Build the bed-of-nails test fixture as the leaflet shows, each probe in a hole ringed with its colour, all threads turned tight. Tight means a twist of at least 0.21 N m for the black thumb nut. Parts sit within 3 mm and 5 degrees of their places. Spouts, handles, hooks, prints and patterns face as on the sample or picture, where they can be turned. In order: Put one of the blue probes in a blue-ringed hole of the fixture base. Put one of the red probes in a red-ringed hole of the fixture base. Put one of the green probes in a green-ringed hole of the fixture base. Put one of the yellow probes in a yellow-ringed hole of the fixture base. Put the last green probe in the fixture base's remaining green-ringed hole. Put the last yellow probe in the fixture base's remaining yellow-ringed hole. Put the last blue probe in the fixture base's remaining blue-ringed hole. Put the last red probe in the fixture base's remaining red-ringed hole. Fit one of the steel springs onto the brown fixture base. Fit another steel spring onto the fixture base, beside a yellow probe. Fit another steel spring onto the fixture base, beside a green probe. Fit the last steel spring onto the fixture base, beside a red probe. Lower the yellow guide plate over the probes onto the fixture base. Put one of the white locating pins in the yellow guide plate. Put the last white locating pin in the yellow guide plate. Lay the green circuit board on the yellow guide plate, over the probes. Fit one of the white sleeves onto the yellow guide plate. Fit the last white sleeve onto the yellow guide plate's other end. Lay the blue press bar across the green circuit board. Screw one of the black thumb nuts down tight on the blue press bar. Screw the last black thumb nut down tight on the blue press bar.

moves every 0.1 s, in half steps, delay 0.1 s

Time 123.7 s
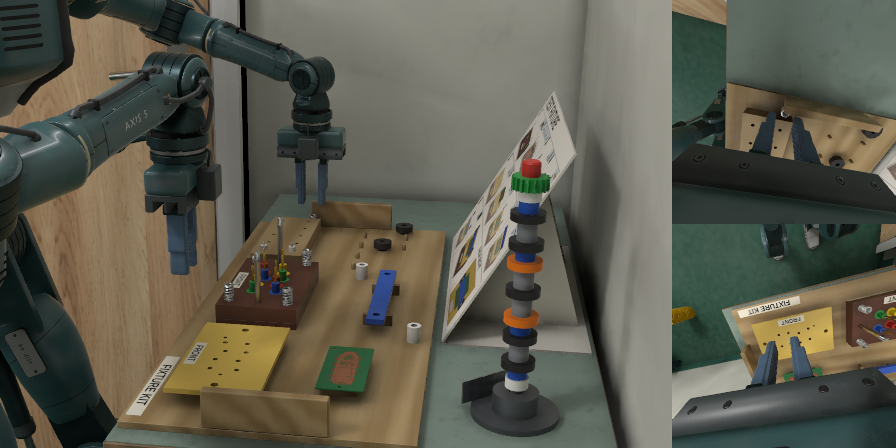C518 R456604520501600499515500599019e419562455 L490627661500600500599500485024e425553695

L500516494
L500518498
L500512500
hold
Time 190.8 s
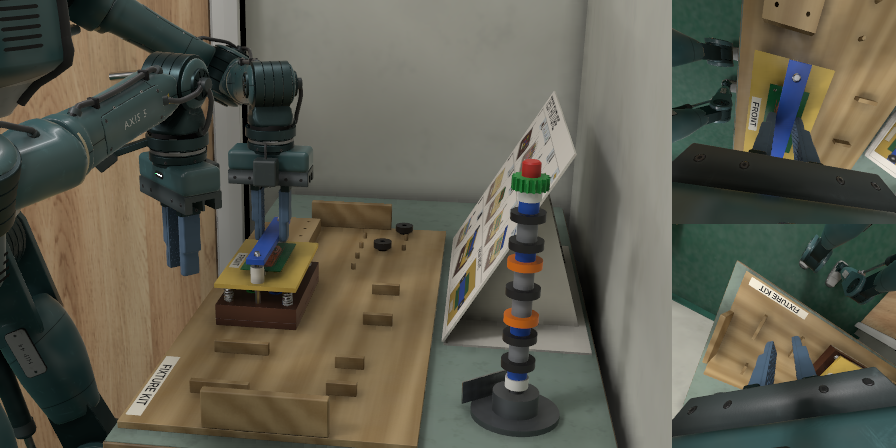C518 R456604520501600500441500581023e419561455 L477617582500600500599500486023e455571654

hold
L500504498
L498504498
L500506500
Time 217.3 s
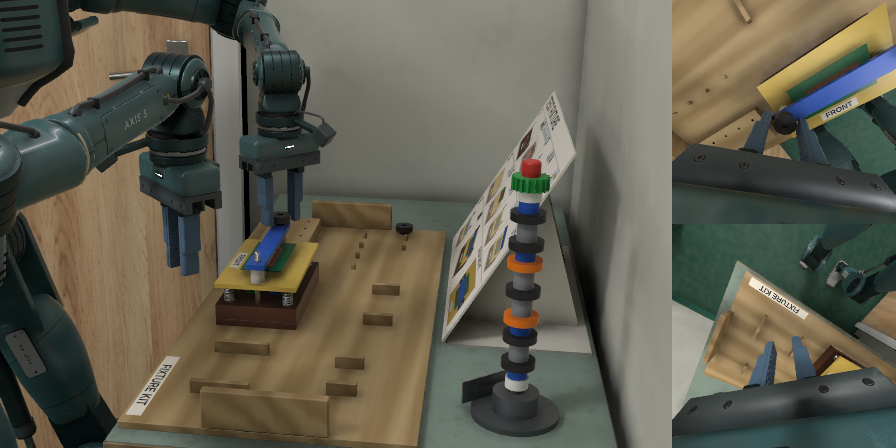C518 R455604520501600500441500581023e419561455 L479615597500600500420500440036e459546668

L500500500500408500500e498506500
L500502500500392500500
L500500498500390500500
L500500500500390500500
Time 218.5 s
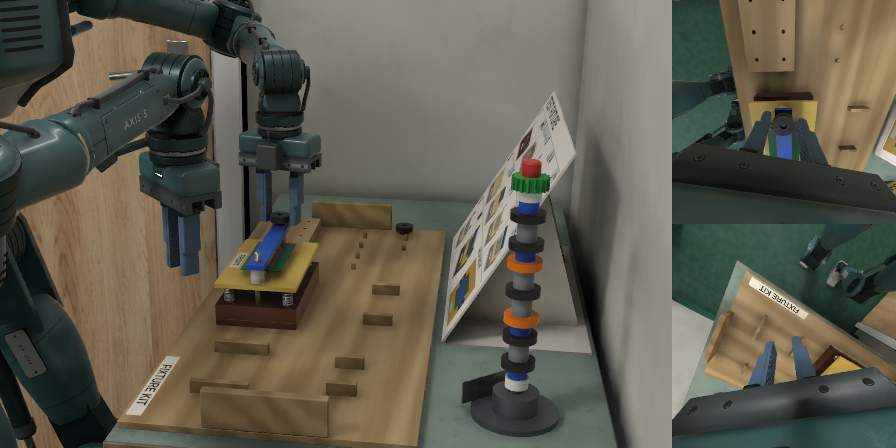C518 R455604520501600500441500581023e419561455 L479615597500600500598500482036e456555669

L500502500500392500500e496512498
L500500500500392500500
L500500500500390500500
L500500500500392500500
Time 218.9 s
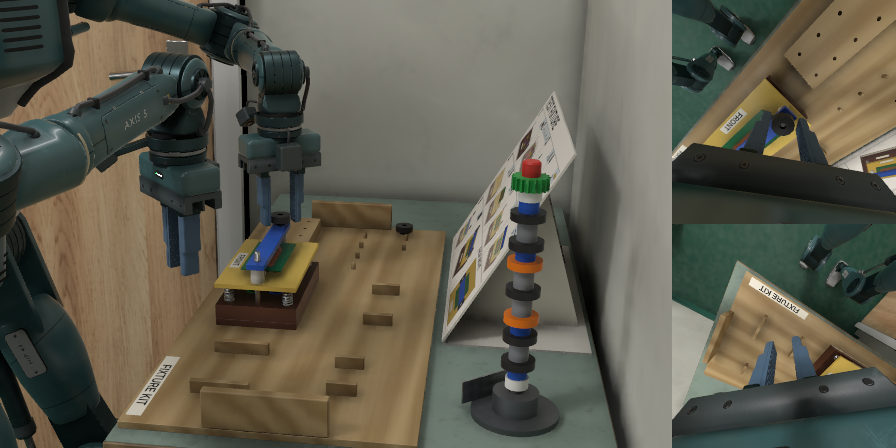C518 R455604520501600500441500581023e419561455 L479615597500600500573500568036e454558668

L500500500500392500500
L500500500500392500500e496510498
L500500498500392500500
L500500500500392500500
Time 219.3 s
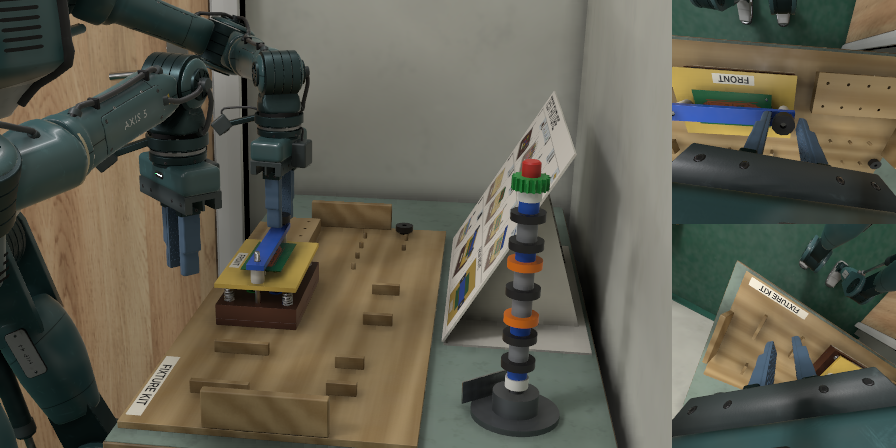C518 R455604520501600500441500581023e419561455 L479615597500600500510500600036e453562667

L500502500500390500500
L500500500500392500500
L500500500500392500500
L500500498500392500500
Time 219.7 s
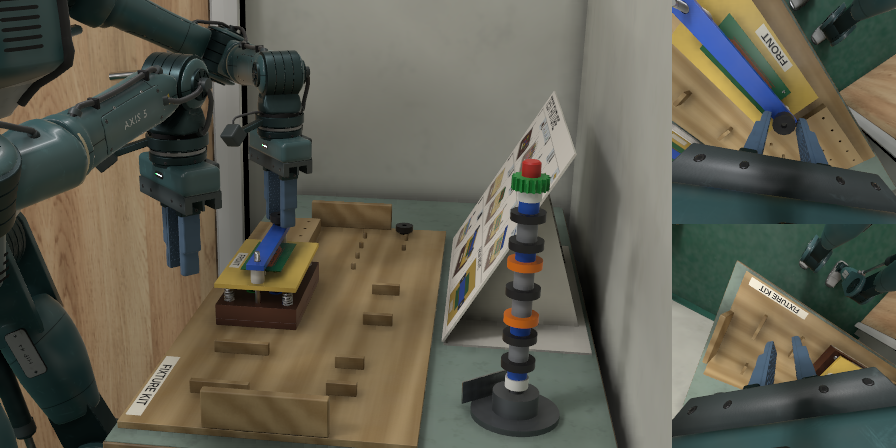C518 R455604520501600500441500581023e419561455 L479615597500600500433500574036e451567666

L500500500500396500500e492516496
L500500500500420498500
L500500500500450498484
L500500500500472500500
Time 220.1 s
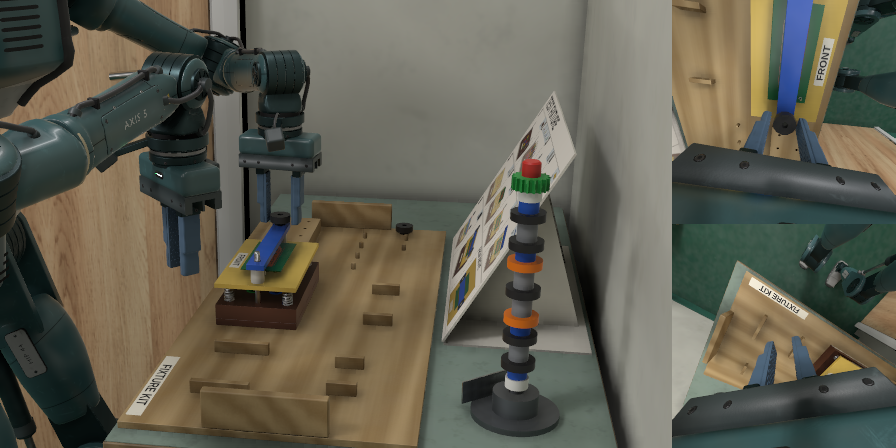C518 R455604520501600500441500581023e419561455 L479615597500600500401500516036e449570665

L500500500500486500500
hold
hold
L500500500500546500500
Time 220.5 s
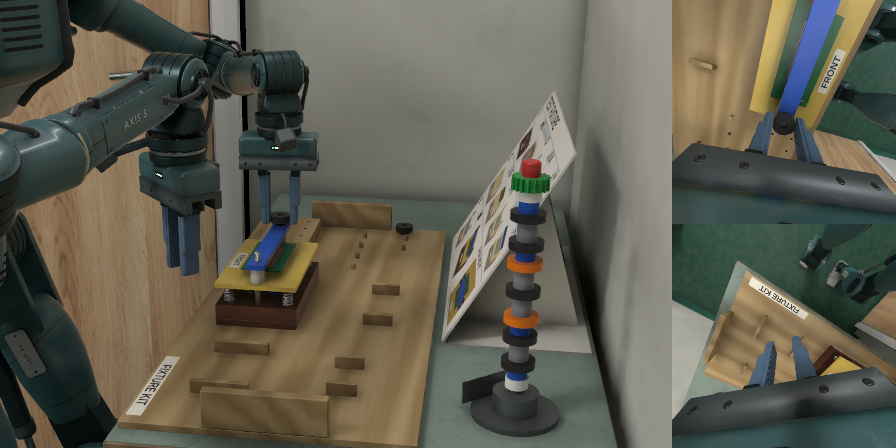C518 R455604520501600500441500581023e419561455 L479615597500600500400500506029e449571665

L500500500500592500500
L500500500500608500500
L500500500500610500500e512474508
L500500500500610500500
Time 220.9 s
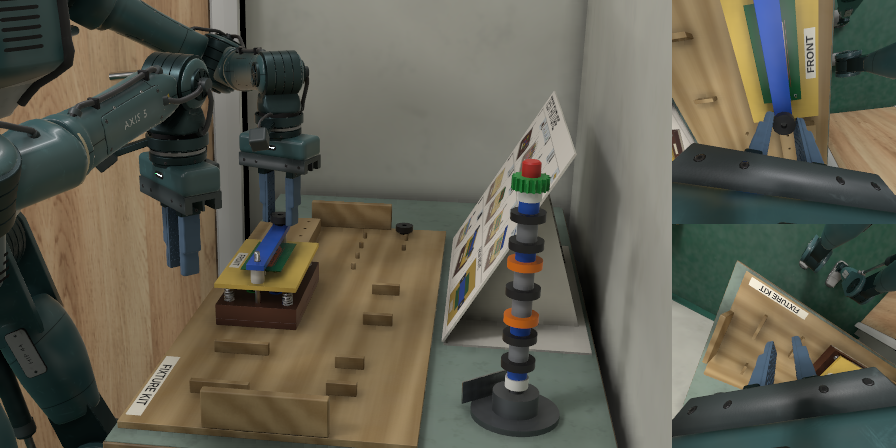C518 R455605520501600500441500581023e419561455 L479615597500600500431500573029e451566667

L500500500500610500500
L500500500500608500500
L500500500500610500500
L500500500500608500500e510478502
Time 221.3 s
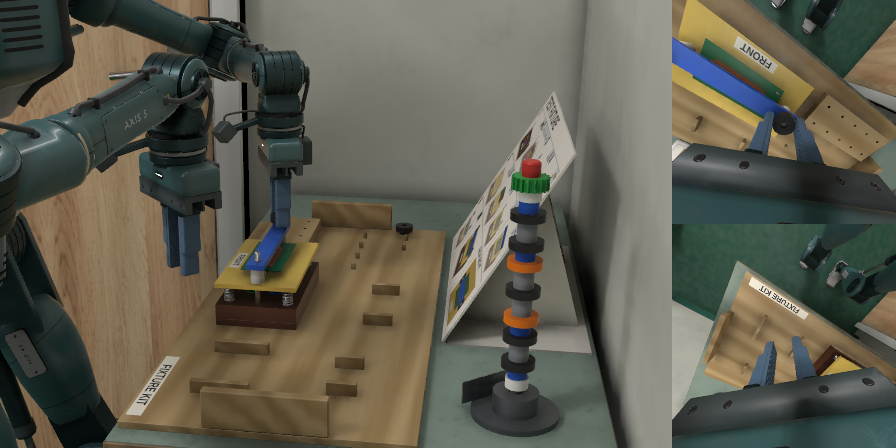C518 R455604520501600500441500581023e419561455 L479615597500600500497500600029e453562667

L500500502500610500500
L500500502500608500500
L500500502500608500500
L500500502500606500500
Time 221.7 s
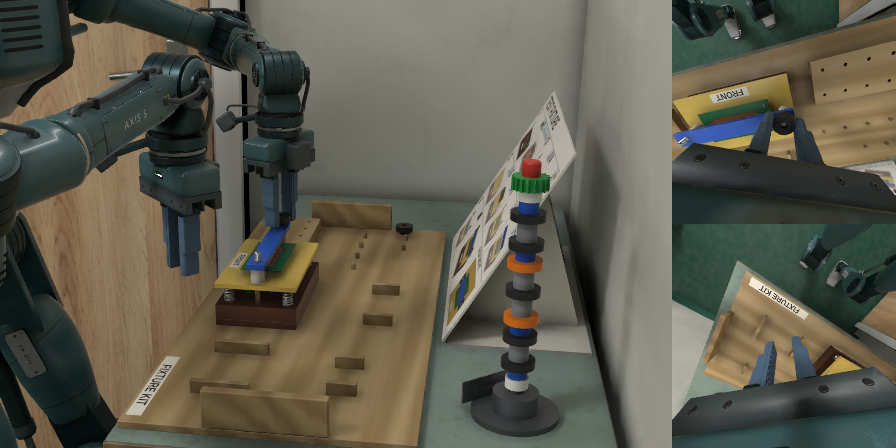C518 R455604520501600500441500581023e419561455 L479615597500600500572500569029e455558668

L500500502500608500500e508478502
L500500502500608500500
L500500502500610500500
L500500502502608500500
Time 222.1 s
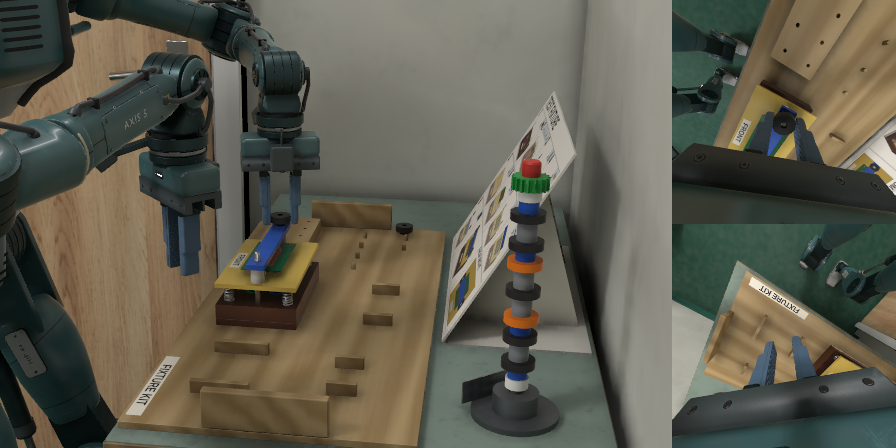C518 R455604520501600500441500581023e419561455 L479616597500600499600500493029e456554668

L500500502500608500500
L502500502500608500500
L502500502500610498500
L502500502500610498500e506480500
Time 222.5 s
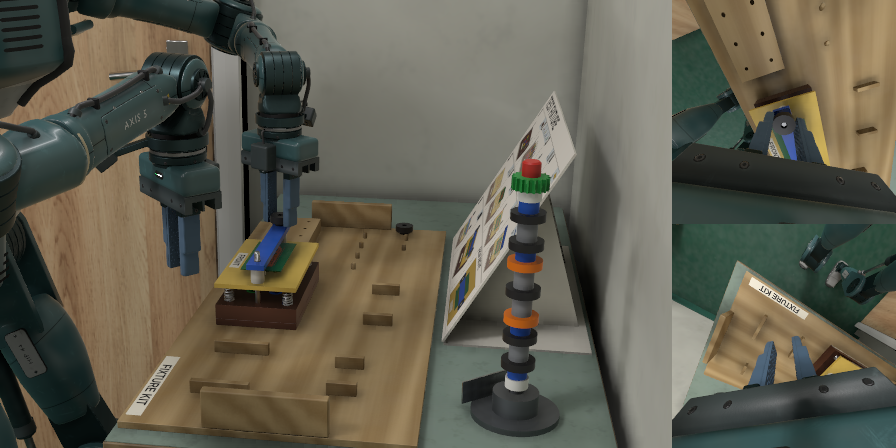C518 R455604520501600500441500581023e419561455 L479616597500600500553500415029e457552668

L502500502500608498500
L502500502500610498500
L502500502500610500500
L502500502500608500500
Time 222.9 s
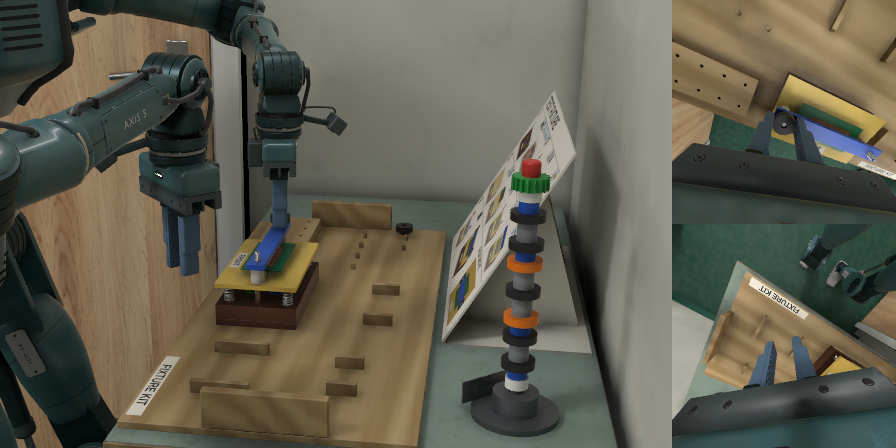C518 R455604520501600500441500581023e419561455 L479616597500600500484500401029e458548668

L502500502500602498500
L502500502500580498500
L502500502500552500510
L502500502500528500507
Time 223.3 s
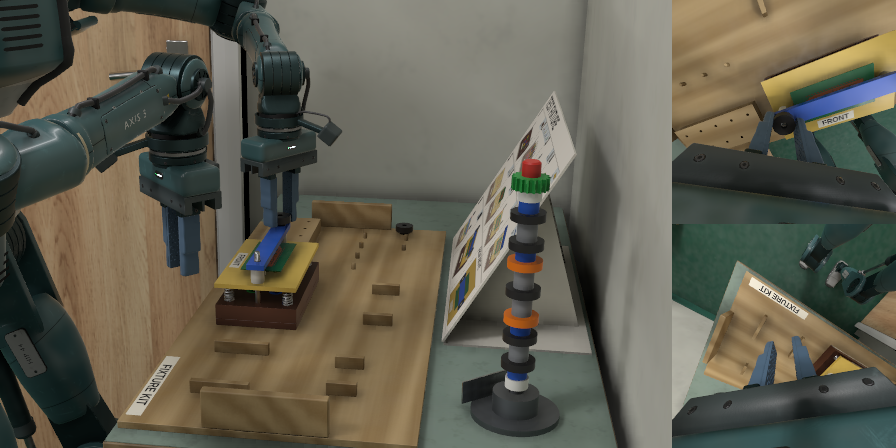C518 R455604520501600500441500581023e419561455 L479616597500600500426500433029e459547668

L500500500500514500500
L498500500500506500500
hold
L500500500
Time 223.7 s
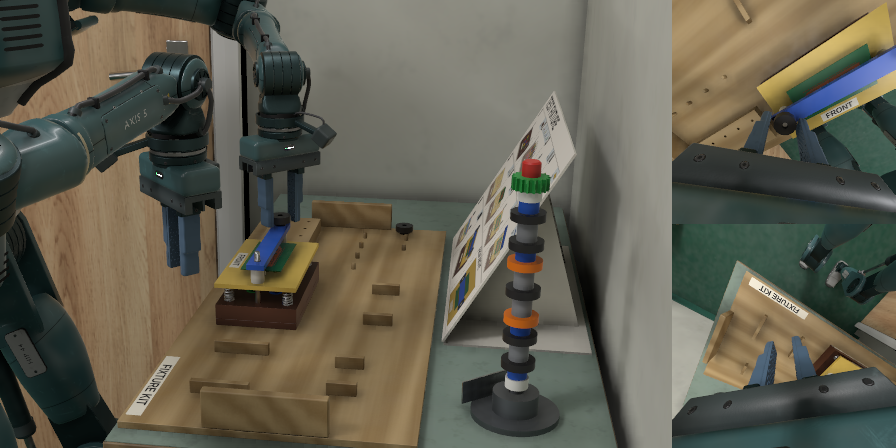C518 R455604520501600500441500581023e419561455 L479616597500600500420500440036e459546668

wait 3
L500500500500454500500e502498498
L500500500500408500500
L500500500500392500500
L500500500500392500500
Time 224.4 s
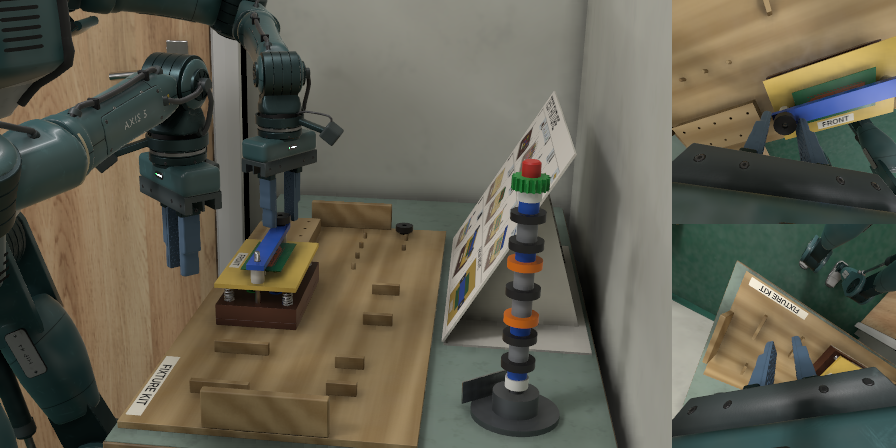C518 R455604520501600500441500581023e419561455 L479616597500600500453500412036e458548668

L502500500500390500500
L500500500500392500500
L500500500500390500500
L500500500500392500500e498508498
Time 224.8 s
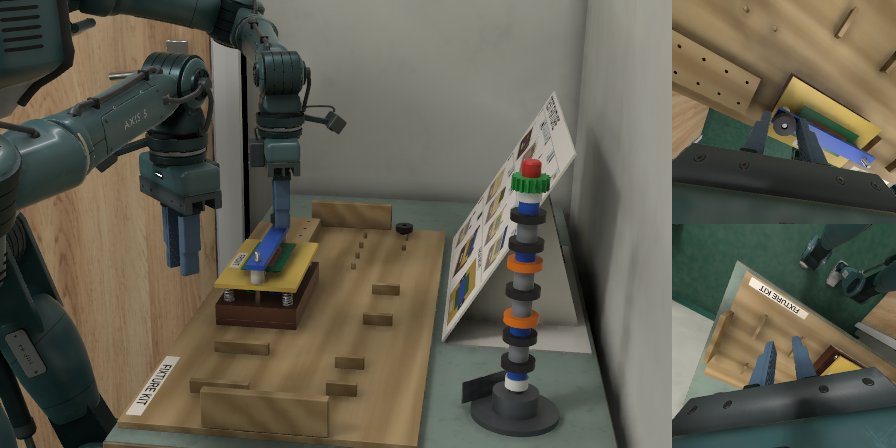C518 R455604520501600500441500581023e419561455 L479616597500600500534500406036e457551669

L500500500502392500500
L500500500500392500500
L500502500500392500500
L500500500500390500500
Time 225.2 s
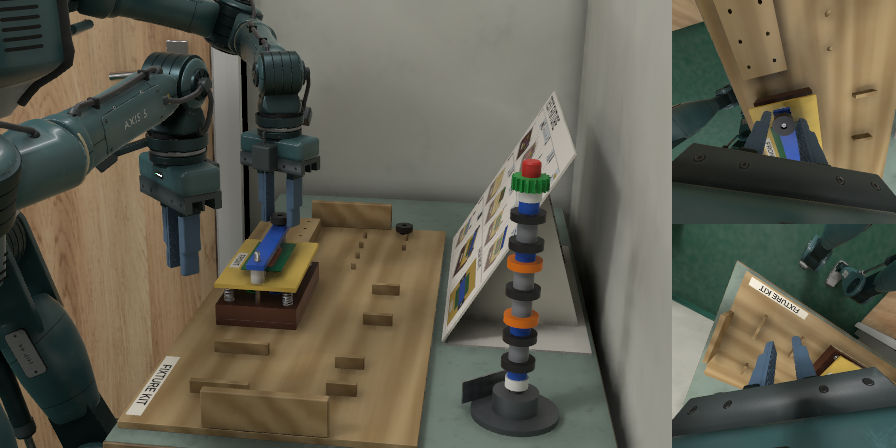C518 R455604520501600500441500581023e419561455 L479616597500600500596500471036e456554668

L500500498500392500500
L500500498500392500500e496510500
L500500500500392500500
L500500500500392500500
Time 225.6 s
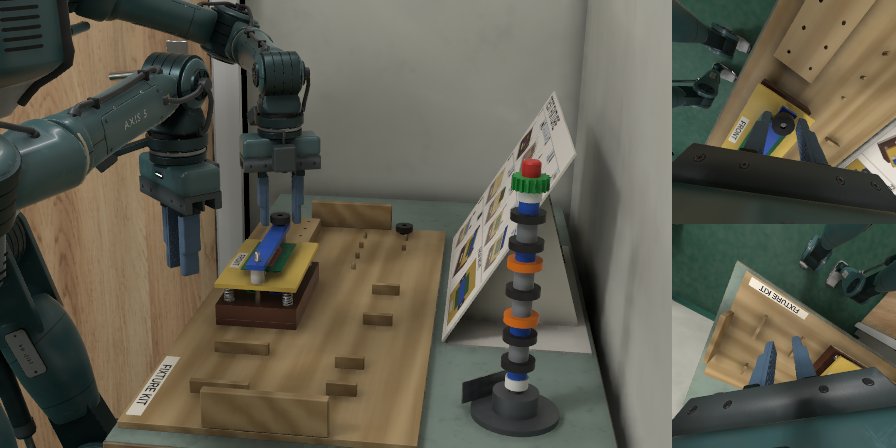C518 R455604520501600500441500581023e419561455 L479616597500600500591500542036e455557668

L500500500500390500500
L500500500500390500500
L500500500500390500500
L500500500500398500500e496512498
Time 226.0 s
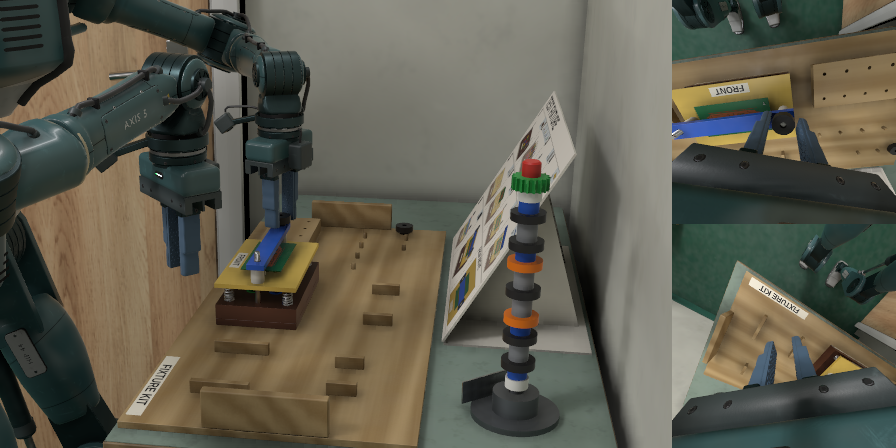C518 R455604520501600500441500581023e419561455 L479616597500600500530500596036e453562667

L500500500500424500500
L500500500500452500484
L500500500500474500500
L500500500500486500500
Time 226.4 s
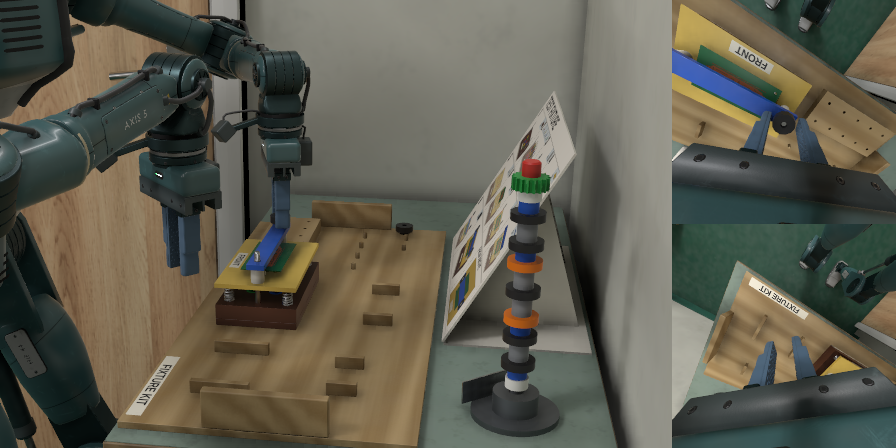C518 R455604520501600500441500581023e419561455 L479616597500600500479500598030e453563667

L500500500
hold
hold
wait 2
L500500500500542500500
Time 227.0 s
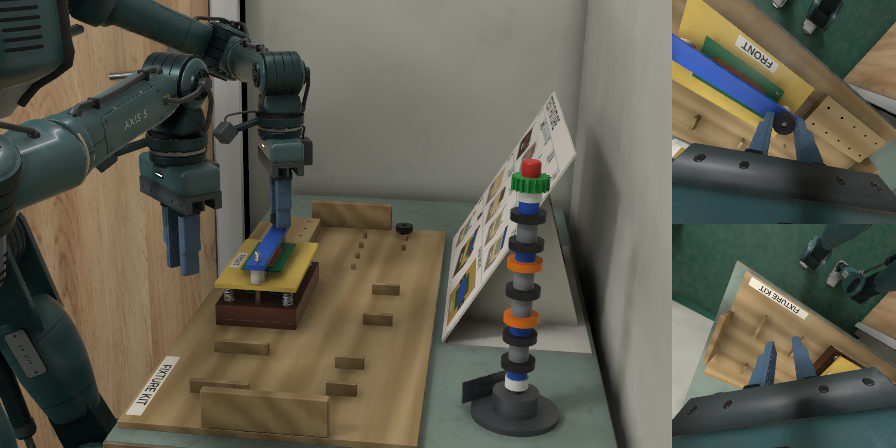C518 R455604520501600500441500581023e419561455 L479616597500600500475500597028e453563667

L500500500500584500500
L500500500500598500500
L500500502500598500500
L500500502500600500500e508478504
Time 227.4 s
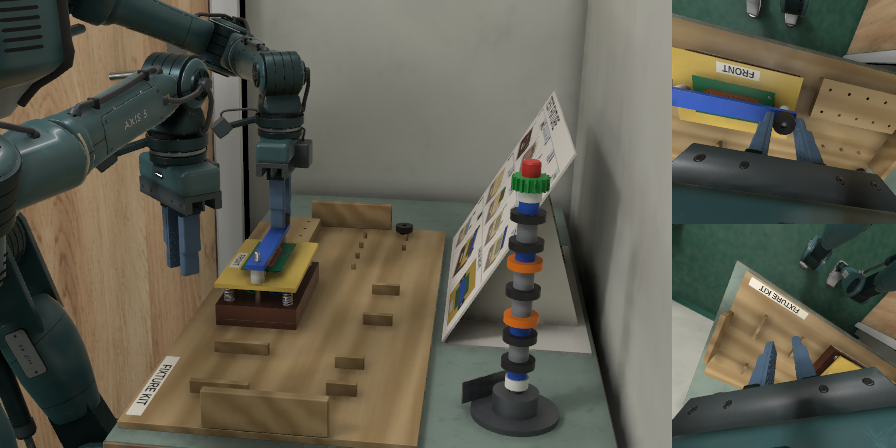C518 R455604520501600500441500581023e419561455 L479616597500600500534500594028e454560668

L500500502500600500500
L500500502500600500500
L500500502500600500500
L500500502500600500500
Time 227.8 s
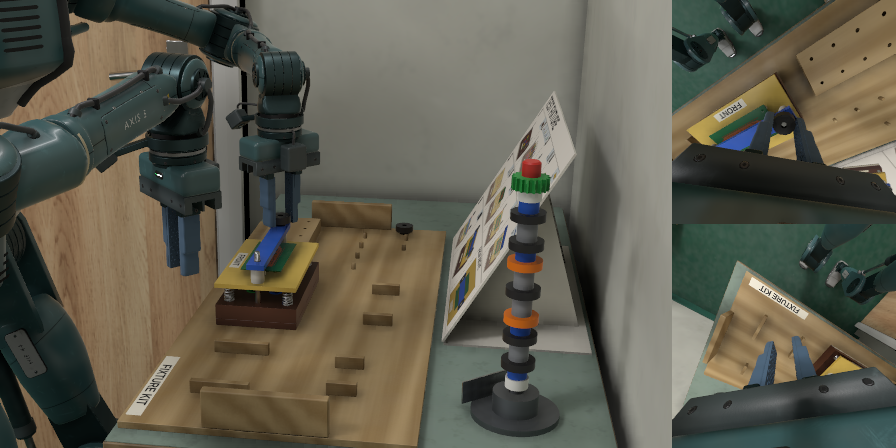C518 R455604520501600500441500581023e419561455 L479616597500600500589500545028e455557668

L500500502500598500500
L500500502500598500500
L500500504502598500500e506482502
L500500504502600500500
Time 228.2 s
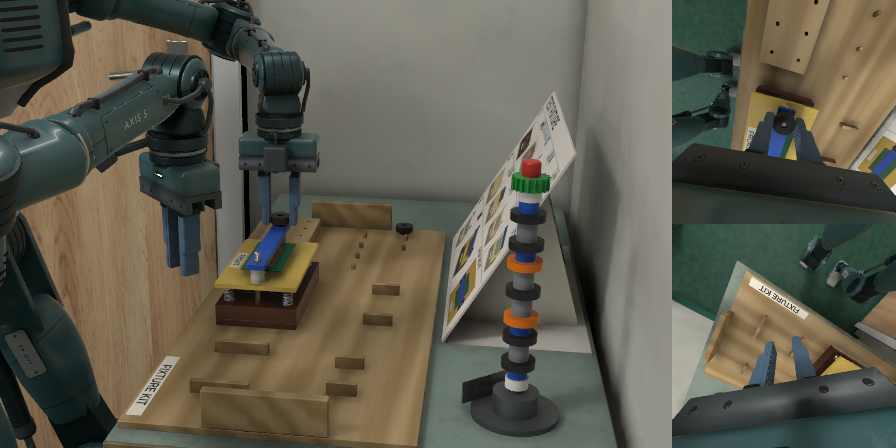C518 R455604520501600500441500581023e419561455 L479616597500600500593500463028e456554668

L502500504500600500500
L502500502500600500500
L502500502500598498500
L502500502500598498500e506482500
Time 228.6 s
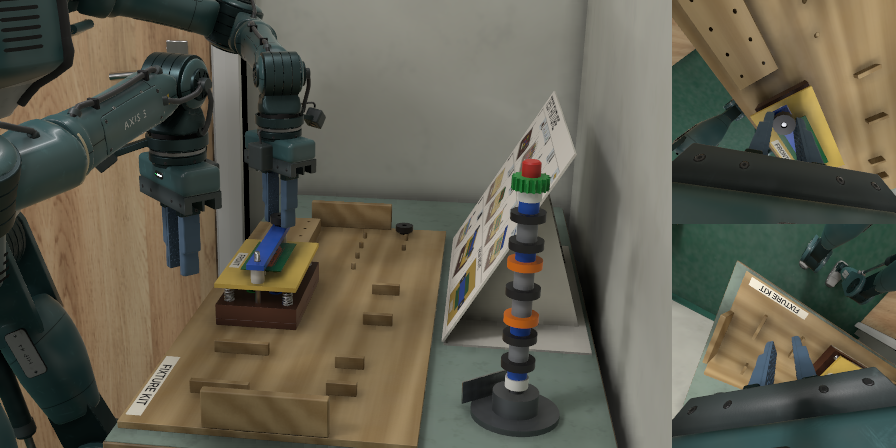C518 R455604520501600500441500581023e419561455 L479616597500600500542500409028e457551668

L502502502500600498500
L502502502500600500500
L502502502500600500500
L502502502500600498500
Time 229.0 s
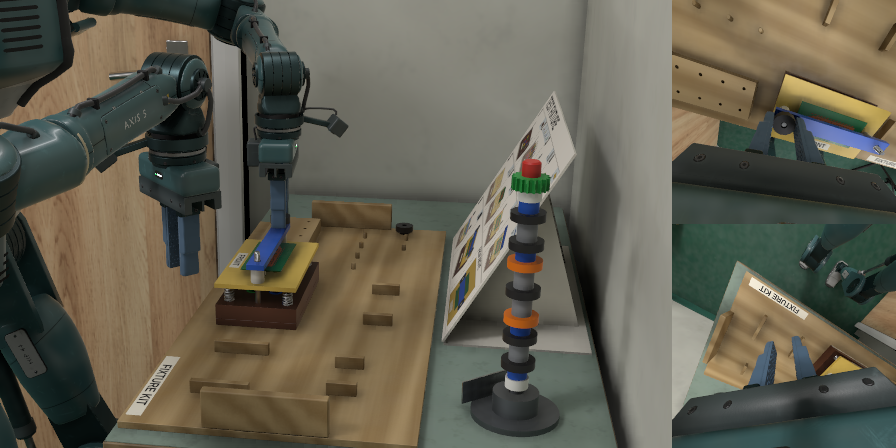C518 R455604520501600500441500581023e419561455 L479616597500600500476500403028e458548668

L502502502500592498500
L502502502500558500500
L500500500500486500500
hold
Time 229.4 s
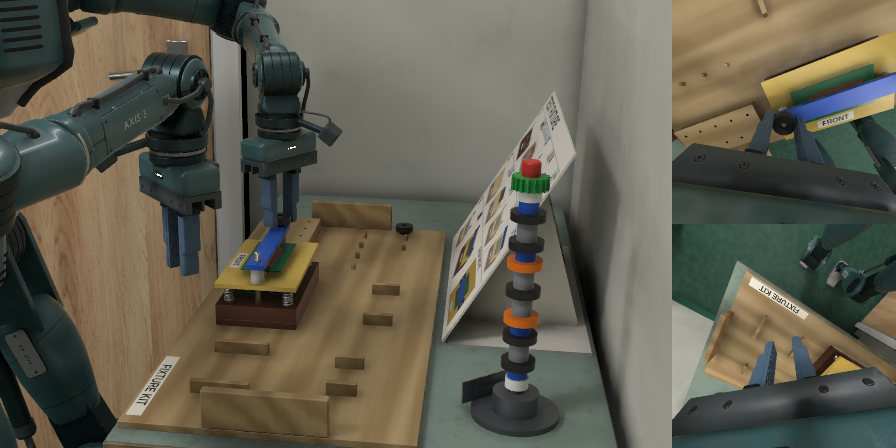C518 R455604520501600500441500581023e419561455 L479616597500600499433500426029e458547668

hold
hold
hold
L500500500500516500500
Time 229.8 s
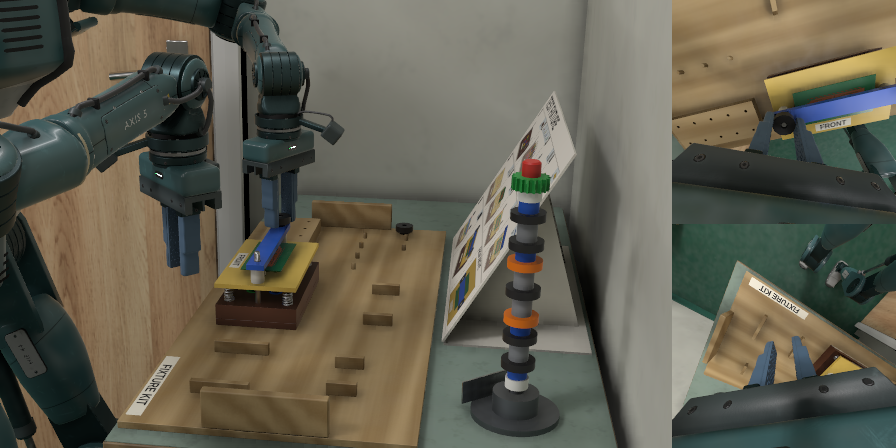C518 R455604520501600500441500581023e419561455 L479616597500600499442500419028e458548668

L500500500500532500500
L500500500500526500500
hold
hold
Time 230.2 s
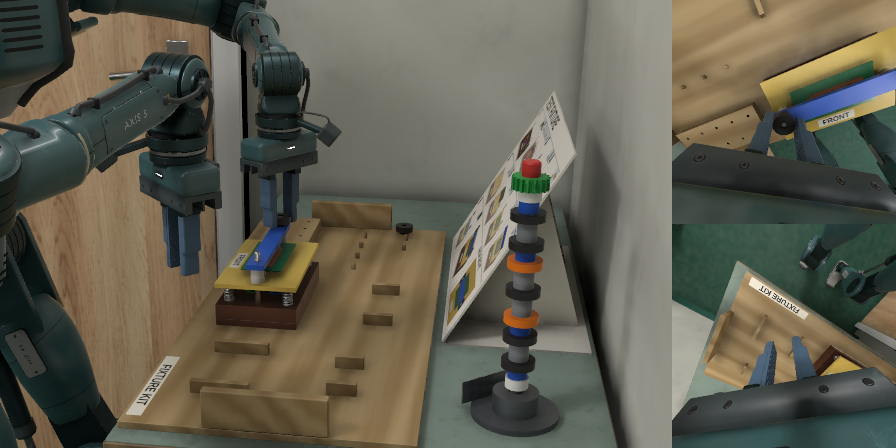C518 R455604520501600500441500581023e419561455 L479616597500600499431500428029e458547668

L500500500500524500500
L500500500500542500500
L500500500500530500500
hold
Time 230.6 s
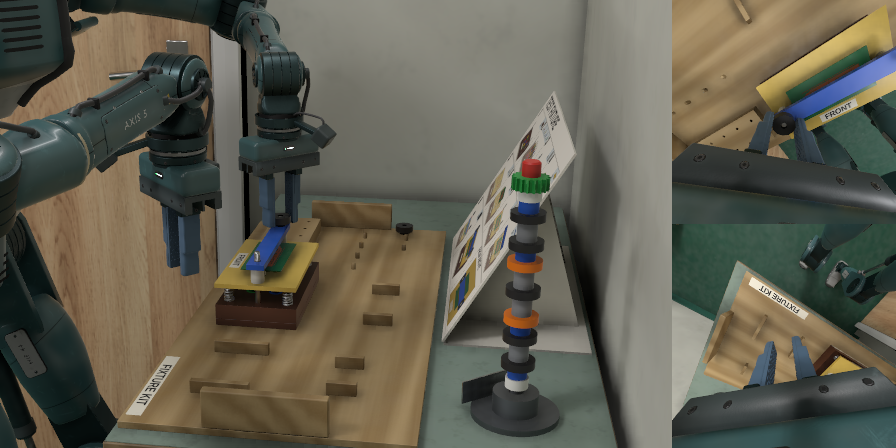C518 R455604520501600500441500581023e419561455 L479616597500600499418500443029e459547668

L500500500500502500500
hold
hold
L500500500500502500510
L500500500500502500507
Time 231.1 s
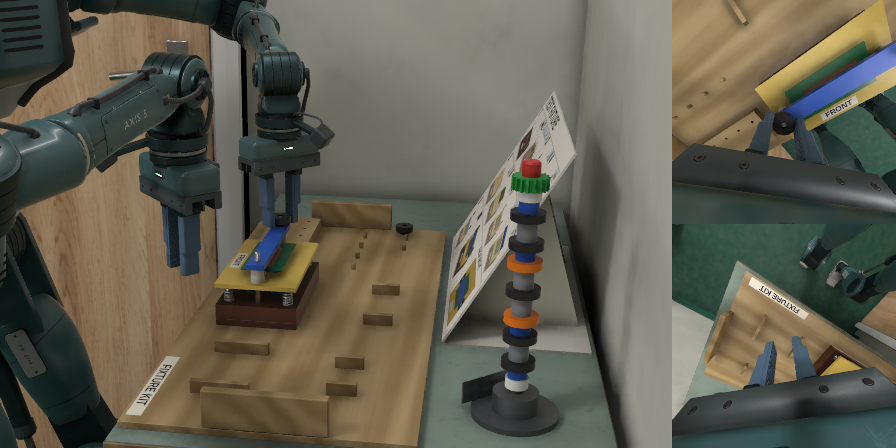C518 R455604520501600500441500581023e419561455 L479616597500600499418500443029e459547668

L500500500500500500500
hold
L500500500500476500500
L500500500500432500500
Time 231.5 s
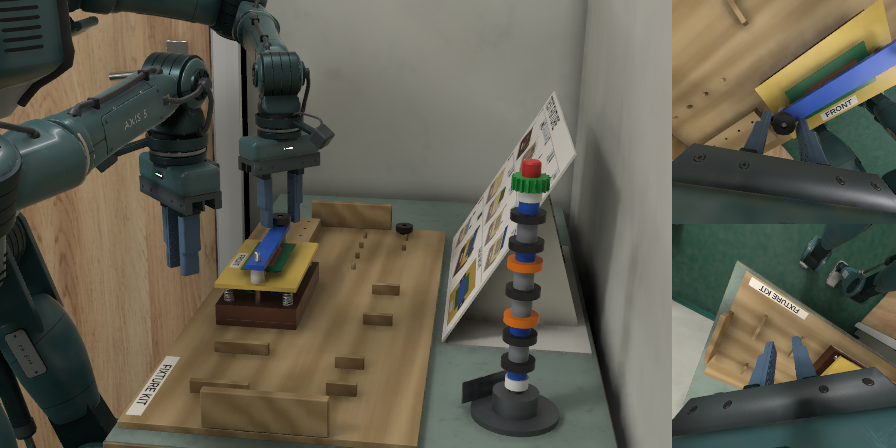C518 R455604520501600500441500581023e419561455 L479616597500600499422500437036e459547668

L500500502500402500500e498506500
L500500500500392500500
L500500500500396500500
L500500500500400500500
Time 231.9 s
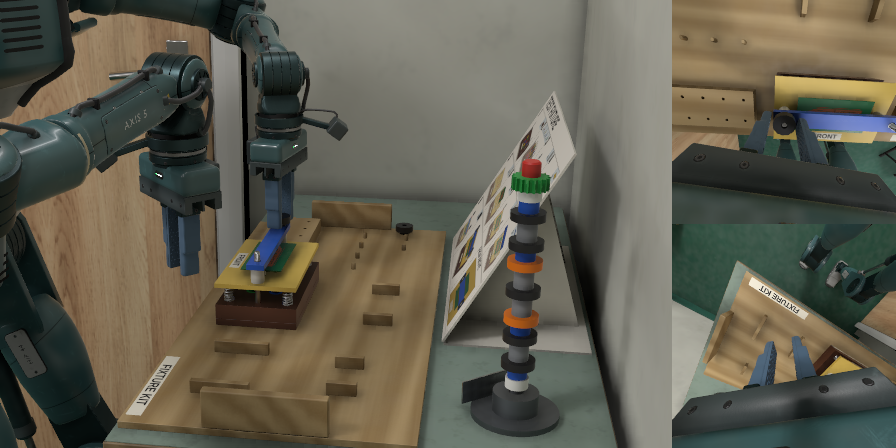C518 R455604520501600500441500581023e419561455 L479616597500600500488500401036e458549668

L500500500500424500484
L500500500500460500500
L500500500500486500500
hold
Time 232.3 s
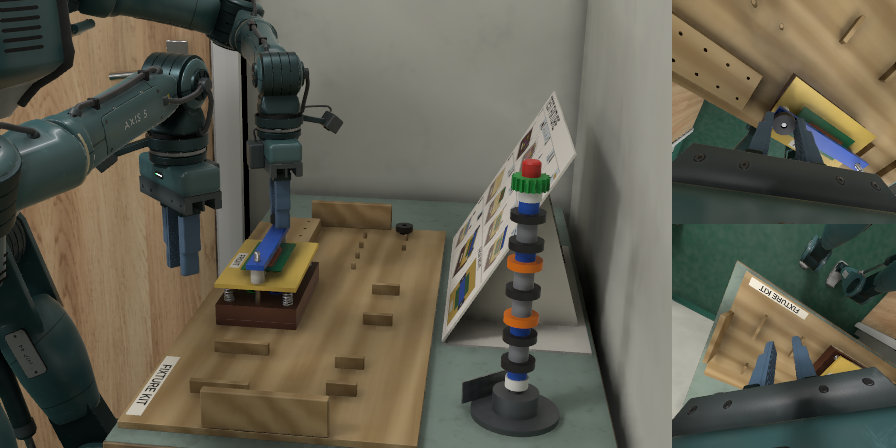C518 R455604520501600500441500581023e419561455 L479616597500600500525499403028e457551668

hold
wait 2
L500500500500524500500
L500500500500548500500
L500500500500558500500
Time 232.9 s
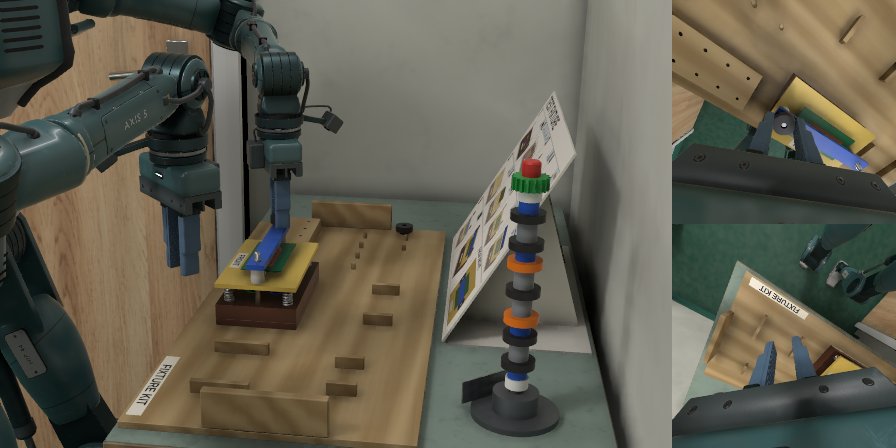C518 R455604520501600500441500581023e419561455 L479616597500600500509500400029e457550668

L500500500500556500500
L498500500500536500500
hold
hold
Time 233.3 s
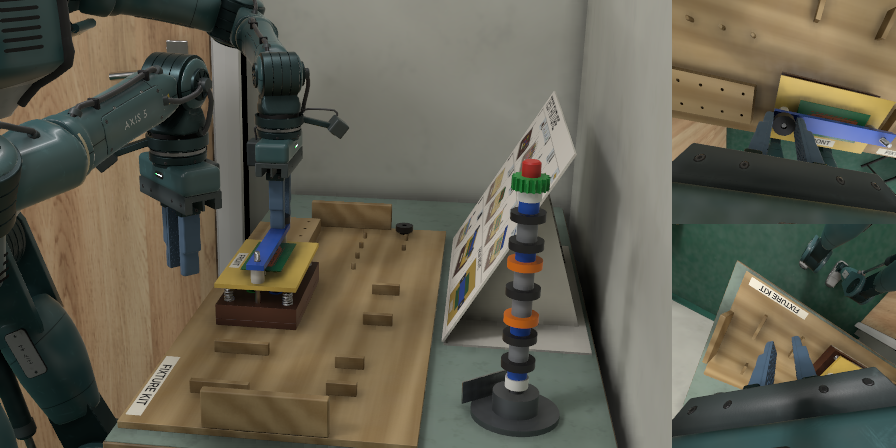C518 R455604520501600500441500581023e419561455 L479616597501600499482500402029e458550668

L500500500500542500500e504488500
L500500500500578500500
L500500500500558500500
L500500500500520500500
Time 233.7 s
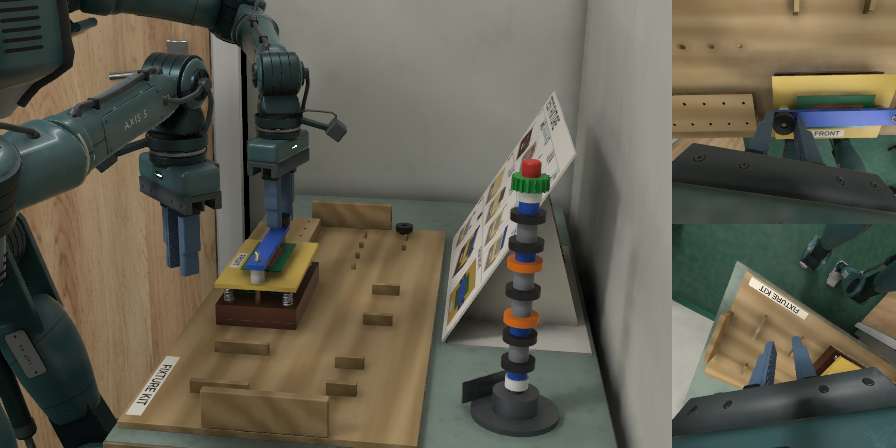C518 R455604520501600500441500581023e419561455 L479616597500600500450500414028e458548668

hold
hold
L500500500500516500490
L500500500500528500500
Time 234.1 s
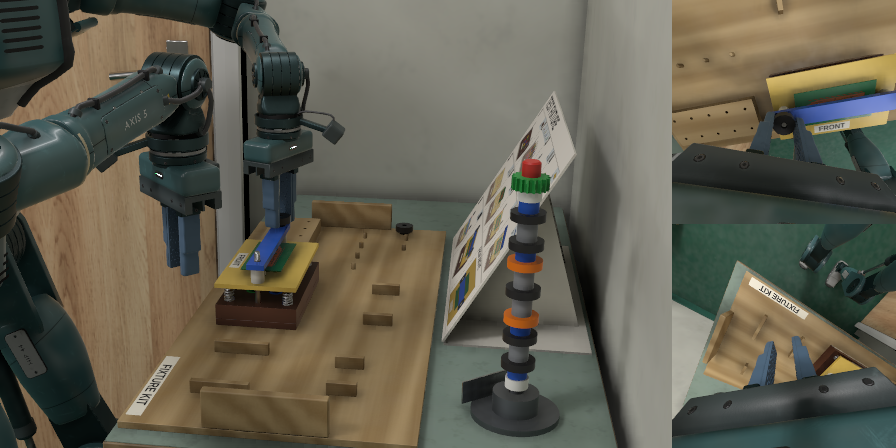C518 R455604520501600500441500581023e419561455 L479616597500600500446500416027e458548668

L500500500500524500500
hold
hold
L500500500500502500511
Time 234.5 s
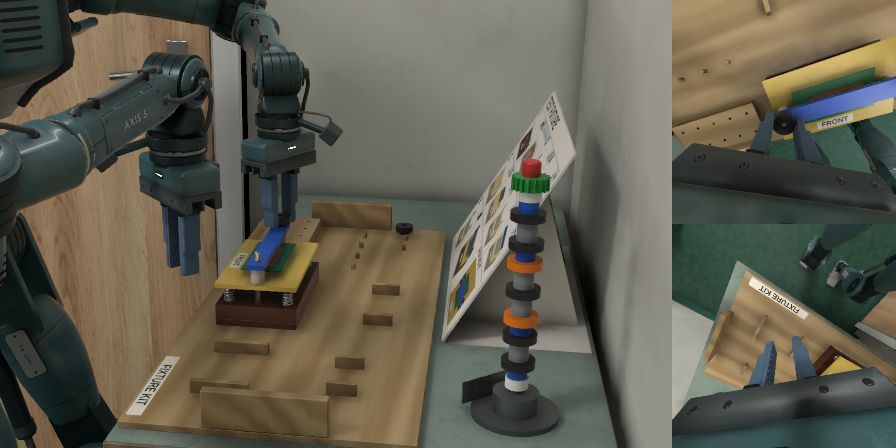C518 R455604520501600500441500581023e419561455 L479616597500600500436500423027e458547668

hold
hold
L500500500500502500500
L500498500
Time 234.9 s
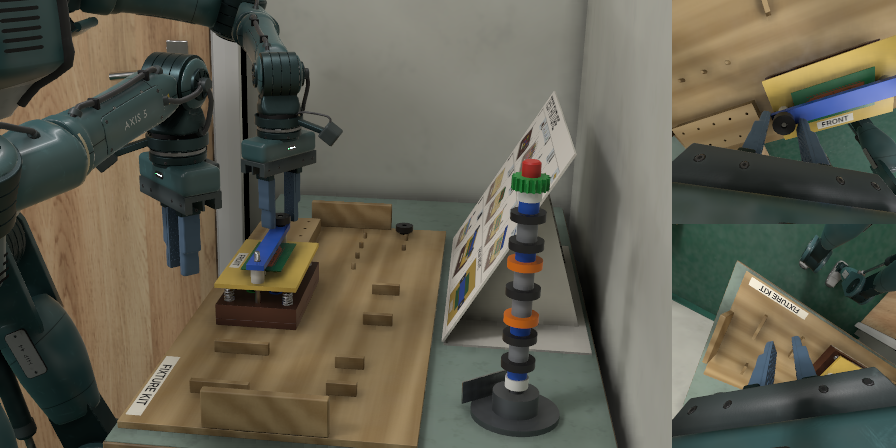C518 R455604520501600500441500581023e419561455 L479616597500600500436500424038e458547668

L502484502
L504470506500496500500
L517472519502472502503
L531480535502446504500
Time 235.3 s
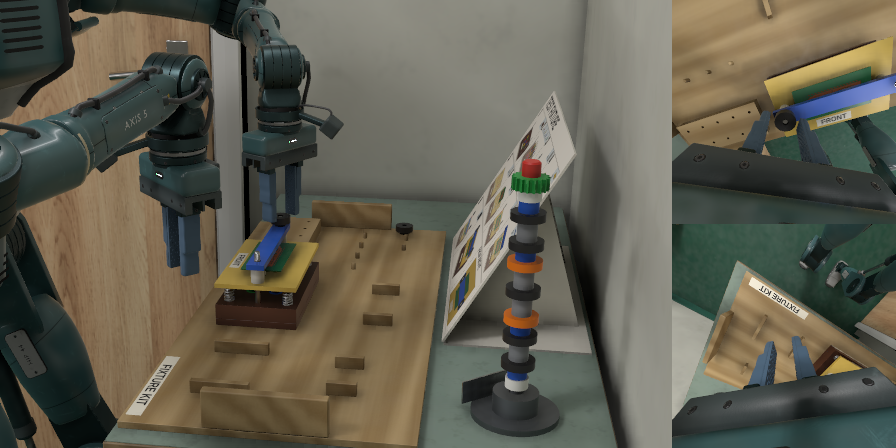C518 R455604520501600500441500581023e419561455 L480612598500600500438500421038e458545670

L540492544502428504500
L544502550502416504500
L544504552502414506500e487496519
L544504552500416504500e487494519
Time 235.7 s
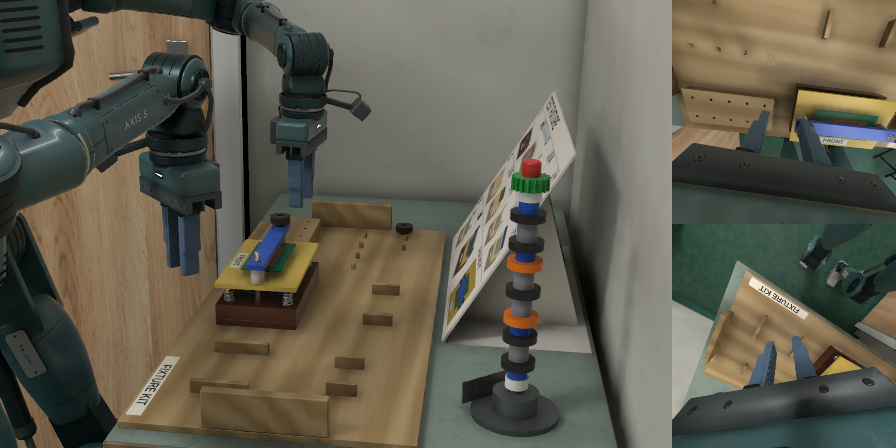C518 R455604520501600500441500581023e419561455 L489610608496600500491500400041e455545674

L544504550498414504500e487498517
L544504550498414504500
L544504552498414504500
L544504552496414504500
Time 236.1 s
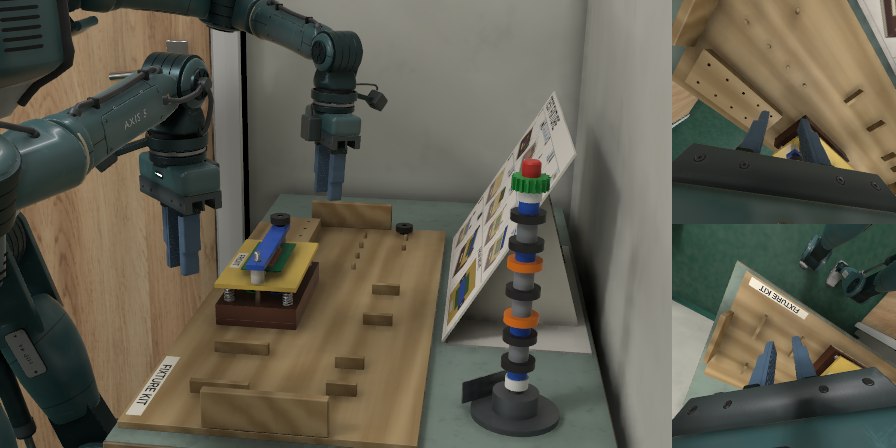C518 R455604520501600500441500581023e419561455 L499611620494600496554500416041e452545677

L544502550496414502500
L544504552496414502500
L544504552494414502500e488498512
L546504552494414500500e492492510
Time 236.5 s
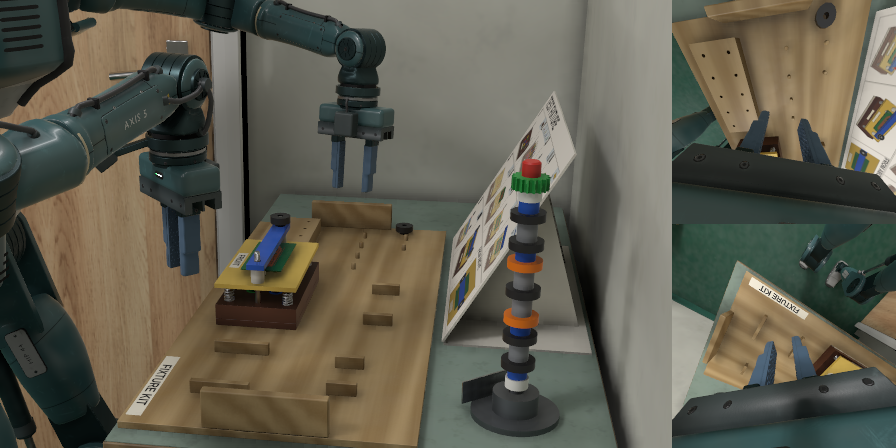C518 R455605520501600500441500581023e419561455 L509612631496599489595500468041e449545680

L546502552494414498500e494498508
L544504552494414498500
L542510550494414498500
L544516548494414496500
